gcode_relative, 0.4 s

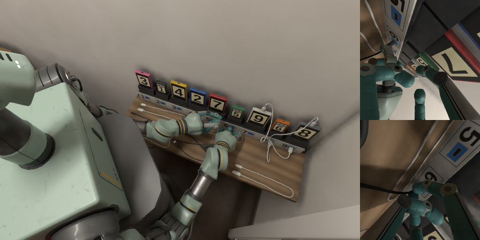R 550 44 835, 66 49 -57, 37 45 82, 19, tips 0 28 100, 8 -10 134, -7 -10 135. L 504 87 919, 97 -12 -20, 18 95 27, 10, tips 0 0 147, 16 -10 108, -17 -10 109. Base. Camera 206 -245 1705, 17 45 -88, 90 -44 -5

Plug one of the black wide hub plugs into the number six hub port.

T1 G91 G1 X-10.9 Y-9.7 Z-4.1 A0.0 B0.0 C0.0 S0.5
T1 M100 (middle) -2.7 -3.1 -0.4
T2 G91 G1 X1.1 Y0.6 Z-0.7 A0.0 B0.0 C0.0 S10.1
M100 (base) 0.5 0.3 0.1
